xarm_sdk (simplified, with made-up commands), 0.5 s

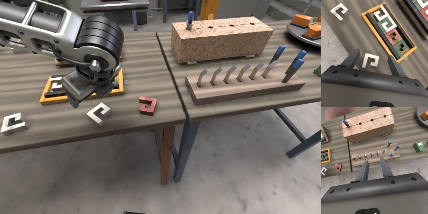R 470 -298 311, 55 15 -82, 26 -97 0, 33. L 397 215 89, 29 50 -82, 86 -51 0, 81. Base. Camera 117 6 379, 64 5 -76, 7 -100 0
right.set_servo_cartesian([470.4, -297.6, 310.8, -179.8, -35.1, 14.8])
right.set_gripper_position(256)
left.set_servo_cartesian([396.6, 215.3, 89.4, 179.9, -35.2, 59.4])
left.set_gripper_position(624)
base.move(0.0, 0.0, 0.0)

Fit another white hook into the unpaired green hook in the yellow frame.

right.set_servo_cartesian([470.5, -297.5, 310.7, -179.8, -35.1, 14.8])
left.set_servo_cartesian([389.9, 208.3, 61.5, 179.9, -35.2, 56.9])
